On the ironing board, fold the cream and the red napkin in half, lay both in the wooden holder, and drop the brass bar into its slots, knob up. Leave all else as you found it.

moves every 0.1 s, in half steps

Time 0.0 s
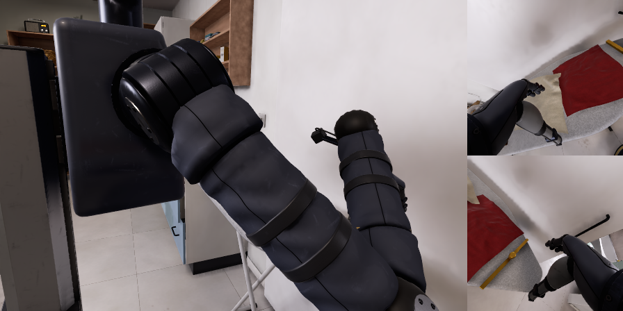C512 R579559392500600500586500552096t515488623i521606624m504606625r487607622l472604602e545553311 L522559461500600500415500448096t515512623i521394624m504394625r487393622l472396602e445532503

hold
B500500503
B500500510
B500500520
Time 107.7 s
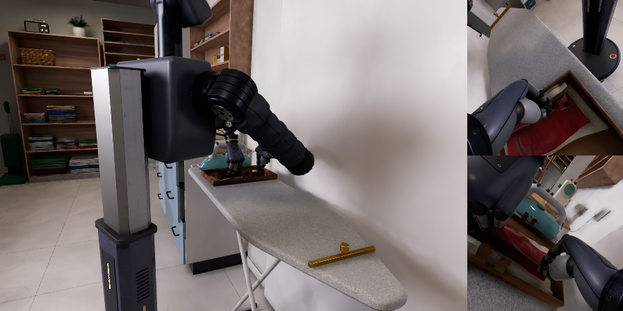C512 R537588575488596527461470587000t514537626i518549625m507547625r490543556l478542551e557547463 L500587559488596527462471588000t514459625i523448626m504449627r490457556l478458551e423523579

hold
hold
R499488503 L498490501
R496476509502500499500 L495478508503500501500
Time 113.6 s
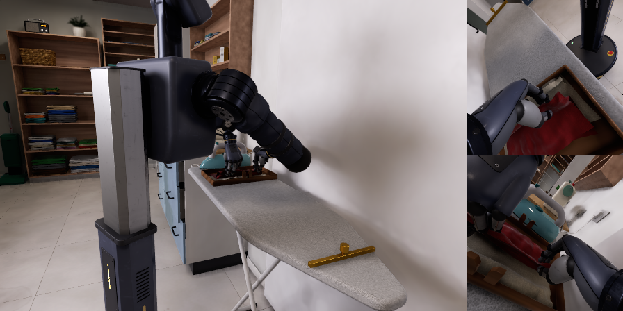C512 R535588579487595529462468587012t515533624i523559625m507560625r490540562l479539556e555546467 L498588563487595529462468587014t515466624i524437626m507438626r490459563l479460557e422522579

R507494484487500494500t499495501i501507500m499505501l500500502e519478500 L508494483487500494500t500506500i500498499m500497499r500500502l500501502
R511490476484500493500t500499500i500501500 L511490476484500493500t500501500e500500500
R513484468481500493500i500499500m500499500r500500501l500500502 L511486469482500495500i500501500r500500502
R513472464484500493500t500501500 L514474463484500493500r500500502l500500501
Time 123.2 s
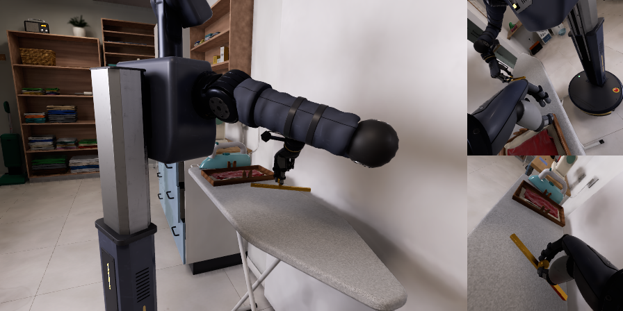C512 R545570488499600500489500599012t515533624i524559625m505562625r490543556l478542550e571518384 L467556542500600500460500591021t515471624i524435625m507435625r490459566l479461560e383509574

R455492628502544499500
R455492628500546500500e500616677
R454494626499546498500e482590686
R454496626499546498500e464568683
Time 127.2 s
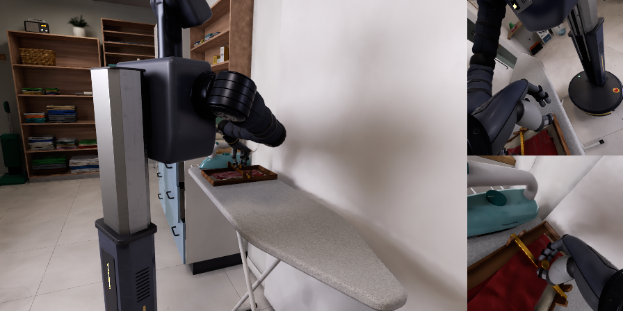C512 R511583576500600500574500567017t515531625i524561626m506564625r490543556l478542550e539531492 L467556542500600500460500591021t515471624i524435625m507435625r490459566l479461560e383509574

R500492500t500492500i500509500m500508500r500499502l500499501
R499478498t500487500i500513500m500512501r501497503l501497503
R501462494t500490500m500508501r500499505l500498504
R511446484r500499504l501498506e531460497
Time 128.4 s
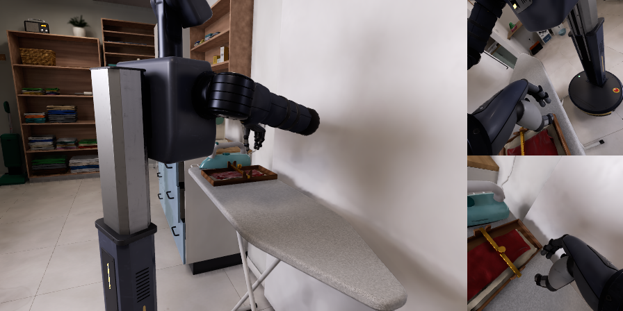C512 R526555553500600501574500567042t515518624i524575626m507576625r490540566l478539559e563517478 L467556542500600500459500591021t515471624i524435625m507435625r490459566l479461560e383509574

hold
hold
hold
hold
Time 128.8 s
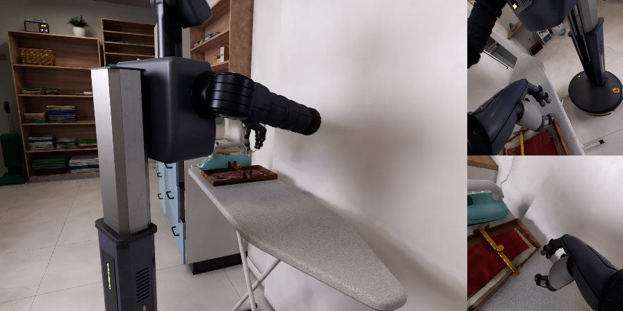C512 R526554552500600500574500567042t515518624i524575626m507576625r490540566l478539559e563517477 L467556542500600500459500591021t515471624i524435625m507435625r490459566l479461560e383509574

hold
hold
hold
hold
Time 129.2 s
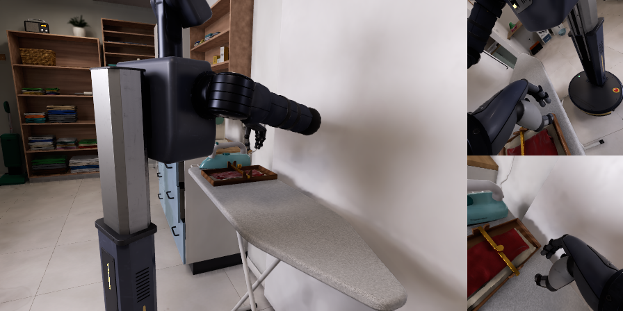C512 R526554552500600500574500567042t515518624i524575626m507576625r490540566l478539559e563517477 L467556542500600500460500591021t515471624i524435625m507435625r490459566l479461560e383509574

hold
hold
hold
hold
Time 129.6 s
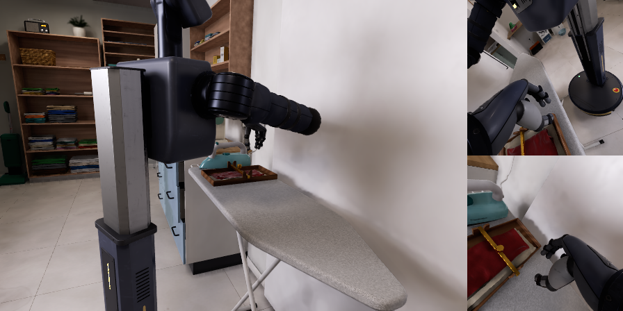C512 R526554552500600500574500567042t515518624i524575626m507576625r490540566l478539559e563517477 L467556542500600500460500591021t515471624i524435625m507435625r490459566l479461560e383509574

done
